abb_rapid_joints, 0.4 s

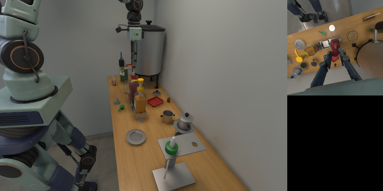R joints -50 23 -20 99 9 60 19, 430 272 280, 0 0 -100, -14 99 0, 28. Torso joints 409. Base. Camera 380 -491 510, 13 85 -52, 99 -13 4
MoveAbsJ [-50.2,22.7,-20.3,98.6,9.0,60.4,18.7], vmax, fine, tool0;
g_MoveTo 28.1;
Set_torso [409.5];
Set_base [0.0,0.0,0.0];

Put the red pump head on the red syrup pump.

MoveAbsJ [-51.5,24.0,-21.8,100.0,10.3,58.1,17.7], vmax, fine, tool0;
g_MoveTo 15.8;
Set_base [0.0,-0.2,0.0];
